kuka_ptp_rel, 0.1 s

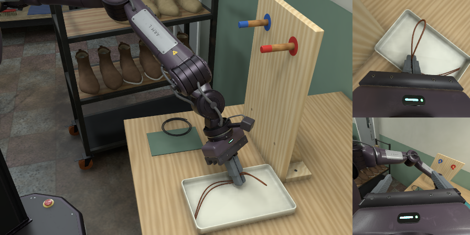R joints 58 32 -23 141 -63 1 -95, 314 76 1292, 10 98 -18, 95 -4 31, 110. L joints 90 30 -125 47 -33 9 -61, 758 326 878, 53 -2 -85, -4 -100 0, 2. Torso joints 740. Camera 1033 -237 1528, -52 61 -60, 76 64 0

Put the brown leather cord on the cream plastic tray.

L: GRIP(0.0)
